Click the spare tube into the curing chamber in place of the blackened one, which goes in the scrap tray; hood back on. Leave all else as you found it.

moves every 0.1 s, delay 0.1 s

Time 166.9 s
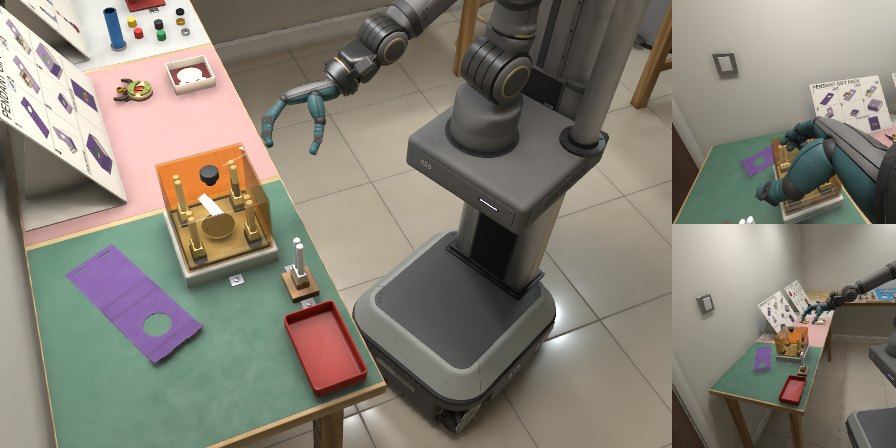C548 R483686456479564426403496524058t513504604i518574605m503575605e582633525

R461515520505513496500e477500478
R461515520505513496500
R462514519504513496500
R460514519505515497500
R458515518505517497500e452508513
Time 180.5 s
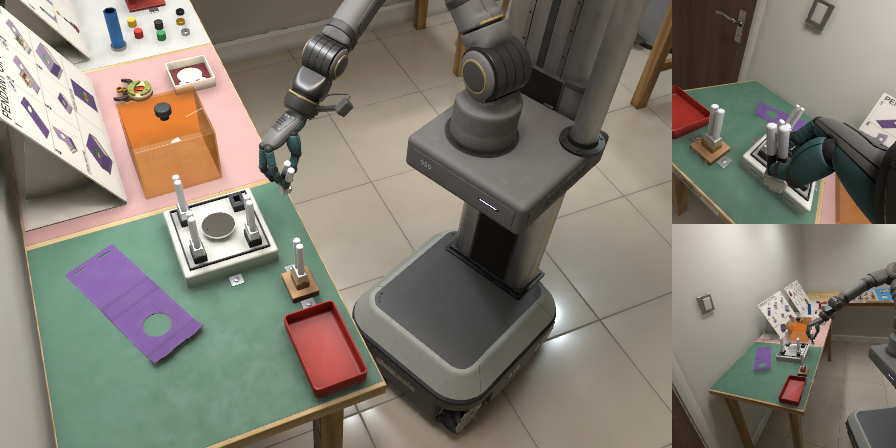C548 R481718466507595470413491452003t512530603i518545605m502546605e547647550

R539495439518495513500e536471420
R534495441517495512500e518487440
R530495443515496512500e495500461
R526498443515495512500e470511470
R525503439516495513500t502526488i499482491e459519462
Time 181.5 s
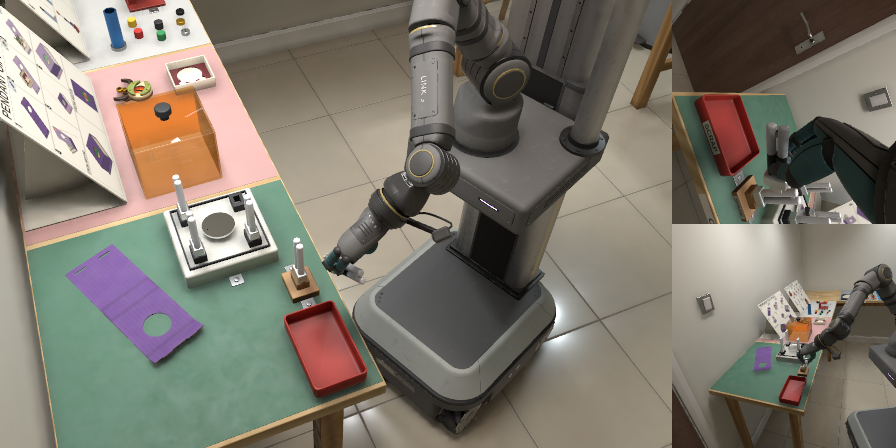C548 R505719420472594518424489436003t512531603i516546605m504546605e541647499

R484539463517494514500i498480489
R481536473514495511500i498482490
R483529483510497508500
R488517491506498504500t506529485m496485492
hold
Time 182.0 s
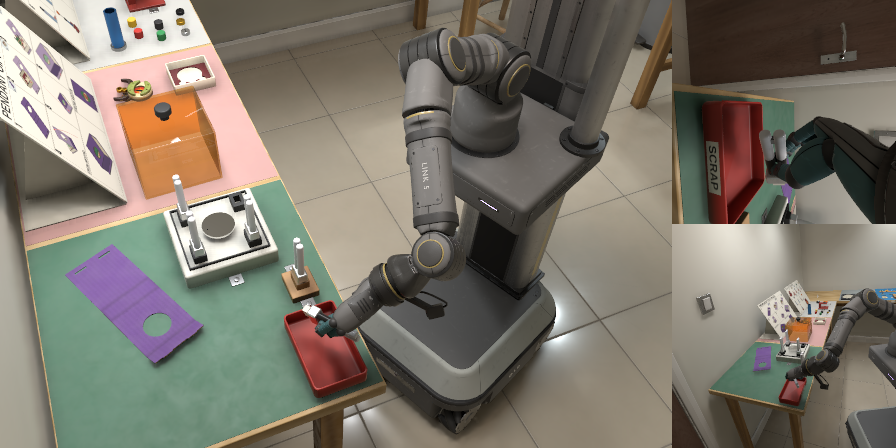C548 R499734403452579539431493428002t510531603i518543604m508548606e539666477

hold
hold
hold
hold
Rt504522490i499487494m502489494
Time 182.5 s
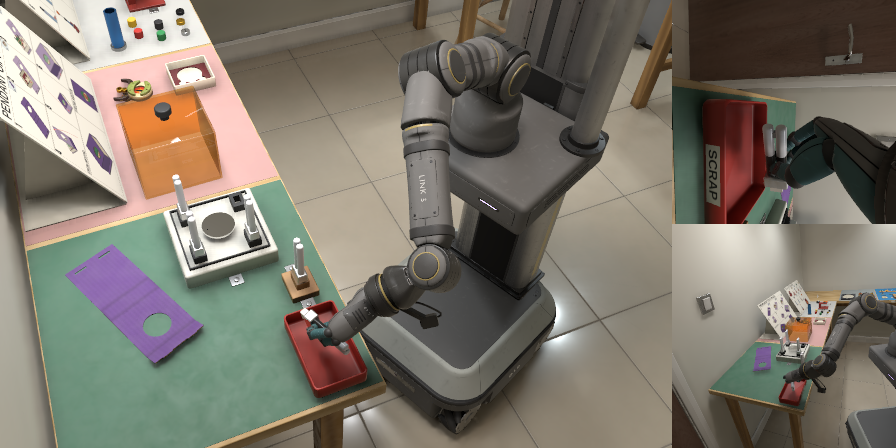C548 R497736402450577540431494428002t512531603i518544604m502547606e539668476

Rt504520491i499488495m502490495
R499499501
Rt502521491
hold
hold
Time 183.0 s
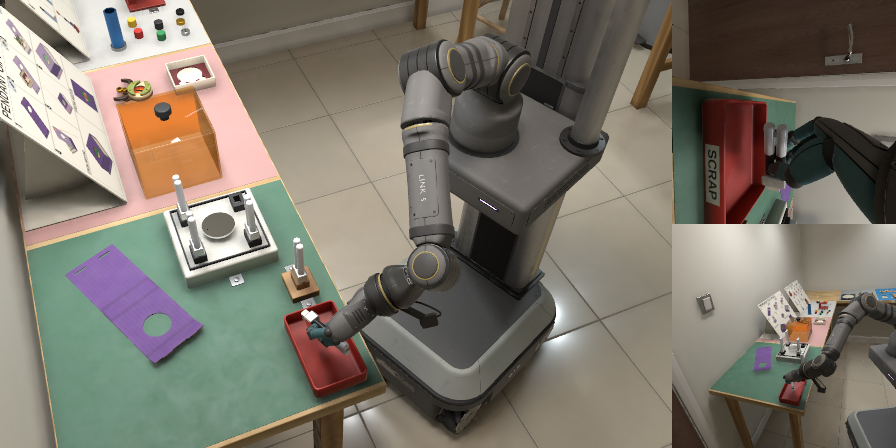C548 R497736402450577540431493428003t514530604i521545605m502546606e539668476

R500501501499500502500
R500503501497500504500
R500509501495501507500e499505498
R499515501493501508500
R499520502494501507500
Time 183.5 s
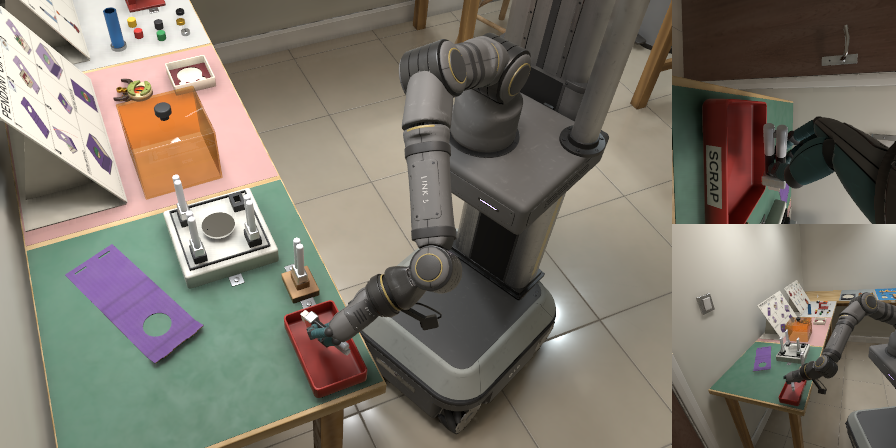C548 R497737402447576538432489428003t514530604i521544605m502546606e539668476

R499520501
R500517501499500502500
R500512500t501521491i496487493m502490494
hold
R499502501
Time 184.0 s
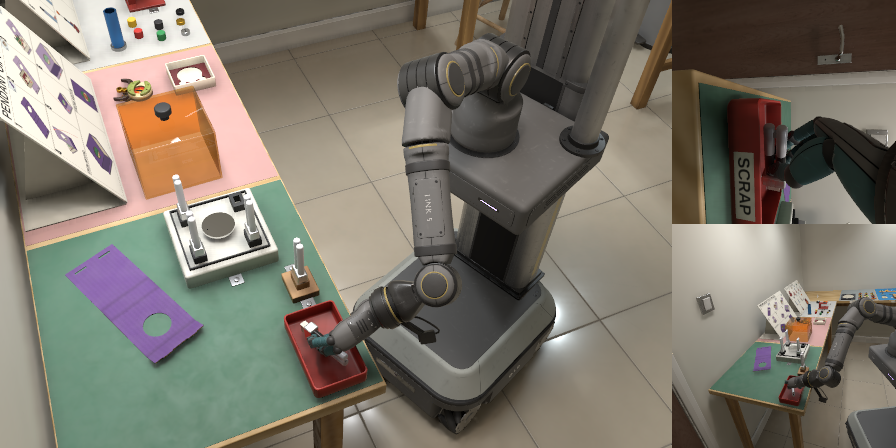C548 R497745402443574535432480429003t514530604i521544605m502546606e539672473

hold
hold
hold
R500499500t501517493i495491496m501492496
R501498500t500506498i498497499m500497499
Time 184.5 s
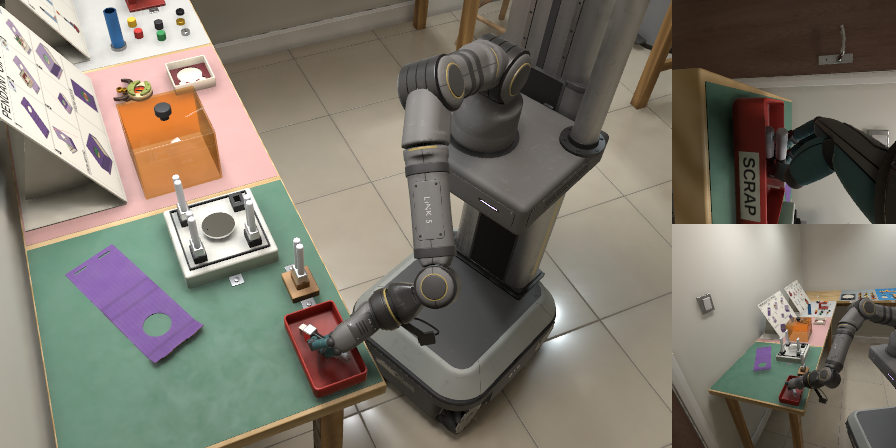C548 R496745402443574535432480429003t513529604i521543604m503546605e539672473

Rt500499500i501500500m500501500
R501498500i502501500m500501500
Rt500499500i502502500m500502500
R500497500t500498500i501502500m500502500
R500492501500502499500t500495500i501508500m500507499
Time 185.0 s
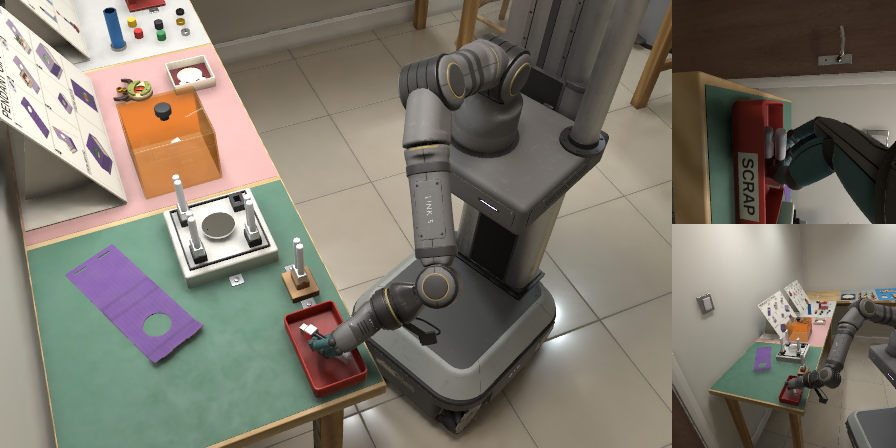C548 R497745402443574535432480429008t513526604i522545605m503549606e539672473

R499485503500505497500t500488500i499514500m500512499
R496475512500510495500t500485500i498518501m500516500
R492467522500514492500t500489500i498515501
R487463535500518490500t500495500i497509500
R484464545500520489500
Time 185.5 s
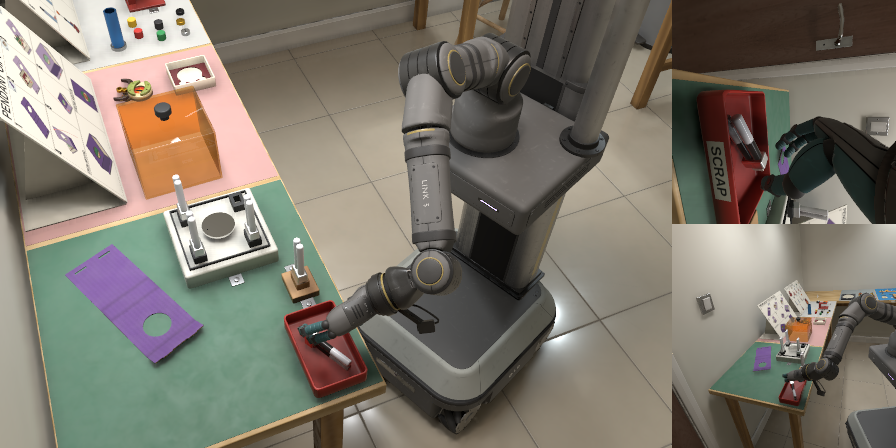C548 R496736407452578541423485438040t513512604i520564606m503565605e539668476

R483470550501520489500i498501500e490477530
R483477550501518490500e490481529
R487489540501514492500
R490499527501509495500
R495504514
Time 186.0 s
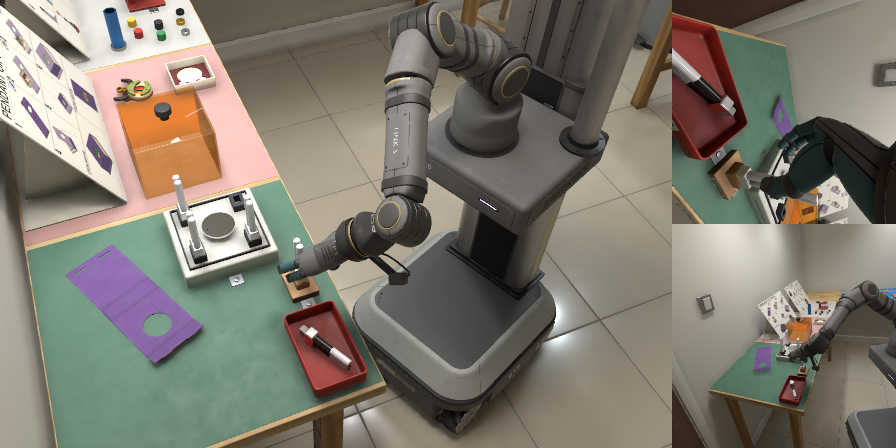C548 R490726426476583551408498460042t513512604i518566606m503566605e536659487

hold
hold
hold
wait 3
R498505503t500505500i500495500m500495500
R497511506
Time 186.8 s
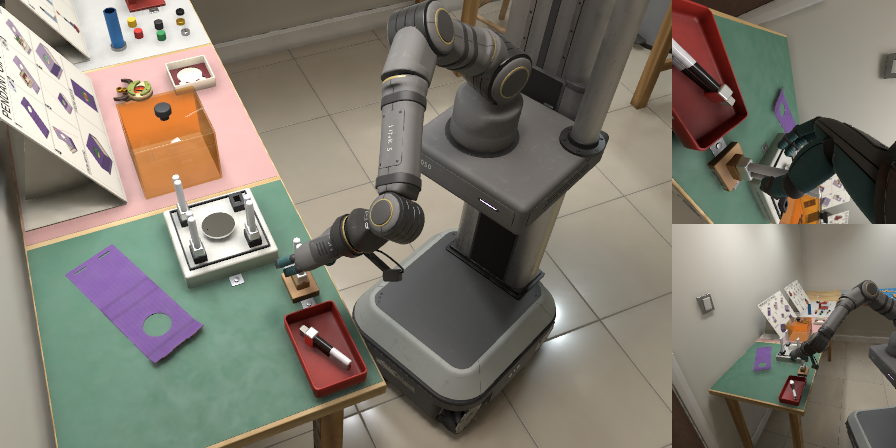C548 R489727429478583552408499462042t513512604i518566606m503566605e535658489

R495518510499500499500t500505500i500494500m500494500
R495521512t500504500i500494500m500494500
R495520512t500504500i500494500m500494500
R496517511t500504500i500494500m500494500
R497510507t500504500i500494500m500494500
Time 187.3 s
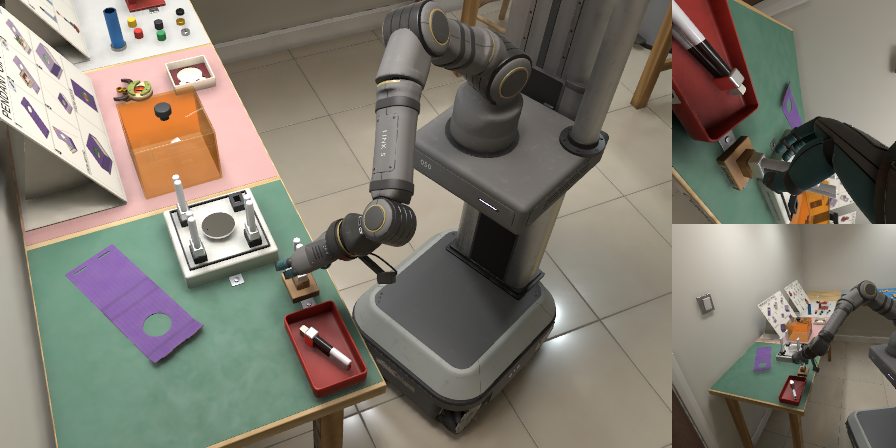C548 R487735433478583551408500462026t513519604i518557606m503557606e533659490

Rt500504500i500494500m500494500
Rt500504500i500494500m500494500
Rt500504500i500494500m500494500
Rt500504500i500494500m500494500
Rt500505500i500493500m500494500
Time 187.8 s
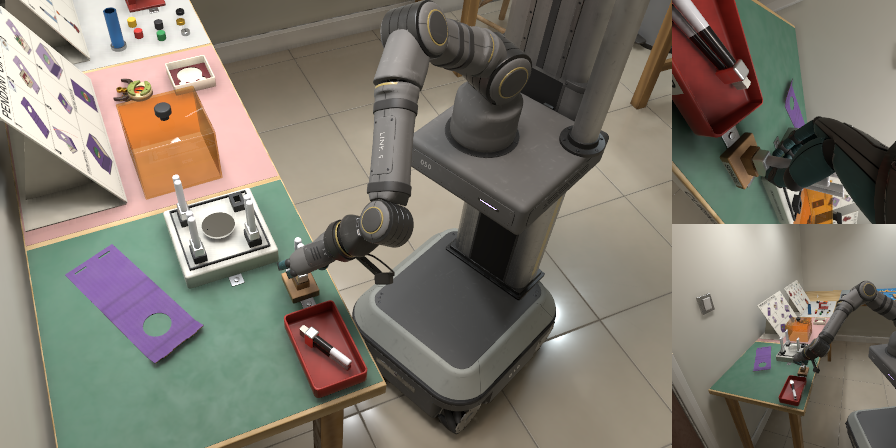C548 R487737434479583551408500462012t513524604i518548606m503548606e533659490

Rt500505500i500494499m500494499
Rt500504499i499496498m500498499
Rt501511496i499493496m501497497
Rt501517494i499490495m501496497
Rt501517494
